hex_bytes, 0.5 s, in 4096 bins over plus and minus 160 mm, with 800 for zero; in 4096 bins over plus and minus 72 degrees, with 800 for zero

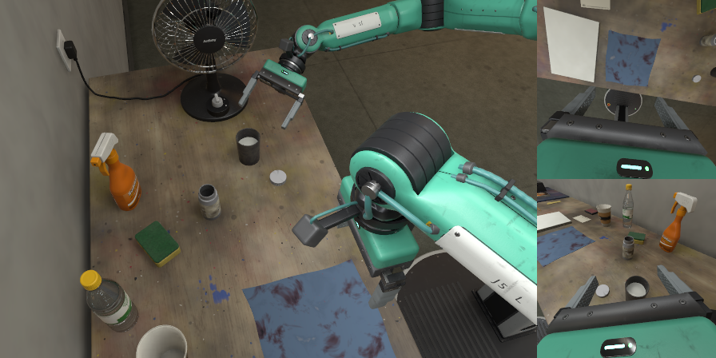R -12 726 733, -49 42 -76, -87 -19 46, 110. L 123 510 242, 0 100 0, -26 0 97, 110. Camera 1789, 0 81 59, 100 0 0

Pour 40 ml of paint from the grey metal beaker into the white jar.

61E8C877E749836973000800800800800800800000
